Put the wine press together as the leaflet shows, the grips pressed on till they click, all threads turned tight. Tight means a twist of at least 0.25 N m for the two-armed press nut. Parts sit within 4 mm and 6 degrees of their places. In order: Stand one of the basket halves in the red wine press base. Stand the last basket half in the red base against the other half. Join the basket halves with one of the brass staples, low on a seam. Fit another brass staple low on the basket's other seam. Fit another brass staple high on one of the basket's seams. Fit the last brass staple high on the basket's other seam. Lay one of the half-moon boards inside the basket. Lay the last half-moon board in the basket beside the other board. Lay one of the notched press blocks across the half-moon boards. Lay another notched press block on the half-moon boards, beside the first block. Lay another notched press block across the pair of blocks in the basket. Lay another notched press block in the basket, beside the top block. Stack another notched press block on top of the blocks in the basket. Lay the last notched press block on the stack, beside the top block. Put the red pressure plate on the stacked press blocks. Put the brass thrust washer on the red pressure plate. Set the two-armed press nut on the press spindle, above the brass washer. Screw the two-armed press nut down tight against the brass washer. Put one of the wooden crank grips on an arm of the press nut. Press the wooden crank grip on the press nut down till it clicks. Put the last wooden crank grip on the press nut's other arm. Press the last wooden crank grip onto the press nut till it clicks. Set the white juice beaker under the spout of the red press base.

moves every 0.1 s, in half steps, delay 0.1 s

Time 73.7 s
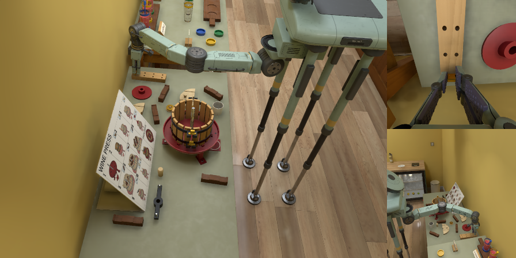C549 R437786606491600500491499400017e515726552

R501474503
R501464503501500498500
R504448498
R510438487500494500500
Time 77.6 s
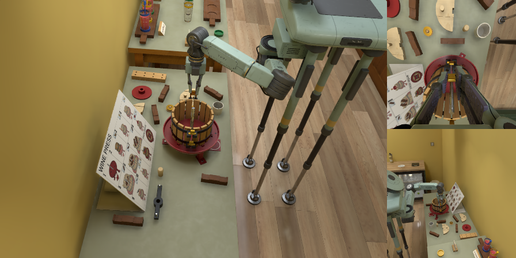C549 R514739518500600491600500498017e592698482

R500504500
R500508500
R500510500
R500510500
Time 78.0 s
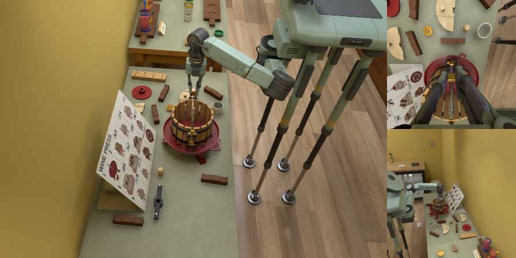C549 R514741518500600491600500498017e592698482

R500510500
R500510500
R500510500
R500510500
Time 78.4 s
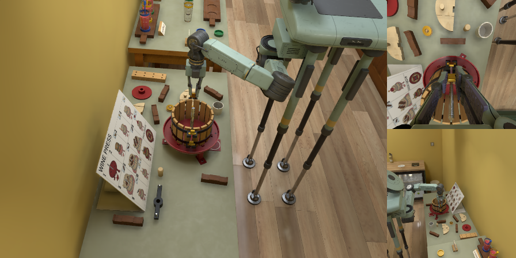C549 R514743518500600491600500498017e592699481

R500508500
R500506500
R500504500
hold
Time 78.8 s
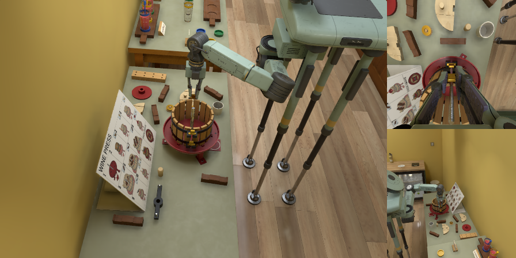C549 R514745518500600491600500498017e592700481

hold
R500500500500500500510
R500500500500500500509
hold
